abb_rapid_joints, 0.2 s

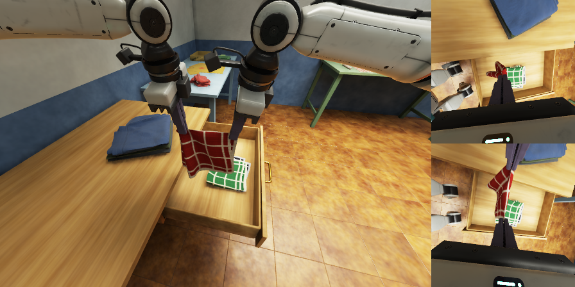R joints 108 27 -87 99 97 -88 -8, 480 -54 1028, 23 12 -96, 96 -17 21, 2. L joints 125 26 -110 92 111 -79 -38, 506 98 1030, 20 -3 -98, 97 -16 20, 2. Torso joints 312. Base. Head 0 42. Camera 154 0 1287, 74 0 -67, 0 -100 0
T_ROB_R: MoveAbsJ [108.2,27.1,-86.5,99.3,97.2,-88.1,-7.6], vmax, fine, tool0;
T_ROB_R: g_MoveTo 2.2;
T_ROB_L: MoveAbsJ [124.6,25.5,-109.8,92.5,111.4,-79.0,-38.1], vmax, fine, tool0;
T_ROB_L: g_MoveTo 1.9;
Set_torso [311.5];
Set_base [0.0,0.0,0.0];
Set_head [-0.1,42.1];

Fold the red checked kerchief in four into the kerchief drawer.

T_ROB_R: MoveAbsJ [108.3,26.9,-86.6,99.2,97.2,-88.2,-7.5], vmax, fine, tool0;
T_ROB_R: g_MoveTo 0.0;
T_ROB_L: MoveAbsJ [124.7,25.7,-109.8,92.5,111.4,-78.9,-38.2], vmax, fine, tool0;
T_ROB_L: g_MoveTo 0.9;
Set_base [0.0,0.0,-2.0];
